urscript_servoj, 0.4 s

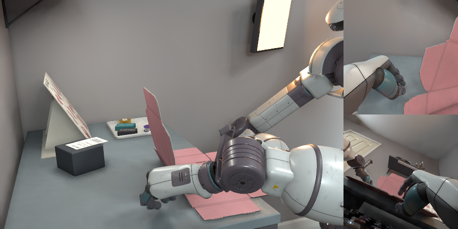R joints 82 31 -88 125 -65 -76 95, 647 104 863, 92 29 -25, 26 2 97, 21, tips 22 38 153, 30 85 154, 6 75 155. L joints 85 52 -35 82 90 -49 23, 916 332 898, 13 -71 -69, -99 -4 -14, 0, tips 22 -45 153, 30 -65 155, 6 -65 155. Torso joints 290. Base. Camera 1026 1145 1283, -18 -96 -22, -98 19 -5
servoj([1.4294, 0.5371, -1.5373, 2.1803, -1.1297, -1.3267, 1.6506]) # right
rq_move(209) # right
set_thumb([0.022, 0.038, 0.153]) # right
set_index([0.030, 0.085, 0.154]) # right
set_middle([0.006, 0.075, 0.155]) # right
servoj([1.4866, 0.9100, -0.6110, 1.4356, 1.5748, -0.8619, 0.4022]) # left
rq_move(255) # left
set_thumb([0.022, -0.045, 0.153]) # left
set_index([0.030, -0.065, 0.155]) # left
set_middle([0.006, -0.065, 0.155]) # left
set_torso([0.290])
set_base([0.000, 0.000, 0.0000])

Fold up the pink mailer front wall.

rq_move(234) # right
set_thumb([0.021, 0.044, 0.153]) # right
set_index([0.030, 0.078, 0.154]) # right
set_middle([0.006, 0.068, 0.155]) # right
set_thumb([0.022, -0.054, 0.151]) # left
set_index([0.029, -0.060, 0.153]) # left
set_middle([0.006, -0.062, 0.153]) # left
